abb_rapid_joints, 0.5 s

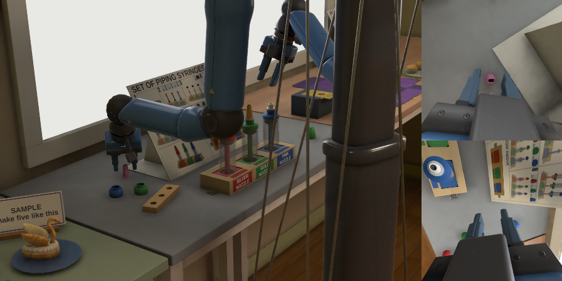R joints 0 3 124 16 -112 -109, 468 -156 1077, 25 26 -93, 84 42 34, 34. L joints 23 -2 94 22 -71 -48, 498 309 897, 47 -18 -87, -36 -93 0, 40. Torso joints 817. Base. Camera -1122 954 1554, 82 -47 -33, -50 -86 -3
T_ROB_R: MoveAbsJ [-0.3,3.4,124.3,16.0,-112.1,-109.4], vmax, fine, tool0;
T_ROB_R: g_MoveTo 33.9;
T_ROB_L: MoveAbsJ [23.0,-2.4,94.4,21.7,-70.7,-47.7], vmax, fine, tool0;
T_ROB_L: g_MoveTo 40.4;
Set_torso [816.8];
Set_base [0.0,0.0,0.0];

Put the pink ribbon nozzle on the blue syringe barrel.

T_ROB_L: MoveAbsJ [23.3,-1.9,91.3,22.4,-68.7,-48.9], vmax, fine, tool0;
T_ROB_L: g_MoveTo 0.4;
Set_base [-0.1,-0.1,0.0];
